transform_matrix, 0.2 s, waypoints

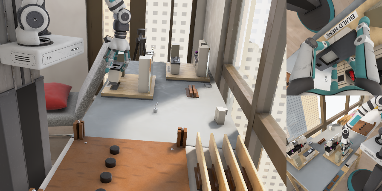R 311 278 108, -7 -6 -100, 96 28 -9, 51, tips 0 -34 146, 94 -31 143, 19 27 146, -19 27 146, -99 -32 141. Base. Camera 927 -974 518, -33 87 -37, 93 36 4
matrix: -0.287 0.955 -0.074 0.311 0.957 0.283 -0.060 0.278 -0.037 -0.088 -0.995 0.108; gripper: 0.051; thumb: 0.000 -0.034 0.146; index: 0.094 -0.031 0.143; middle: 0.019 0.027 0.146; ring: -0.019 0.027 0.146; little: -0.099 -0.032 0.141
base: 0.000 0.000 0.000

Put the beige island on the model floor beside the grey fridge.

matrix: -0.287 0.955 -0.075 0.311 0.957 0.283 -0.061 0.278 -0.037 -0.089 -0.995 0.099; gripper: 0.037; thumb: 0.000 -0.024 0.142; index: 0.099 -0.033 0.140; middle: 0.015 0.019 0.143; ring: -0.016 0.019 0.143; little: -0.100 -0.033 0.139
base: 0.001 0.000 0.000
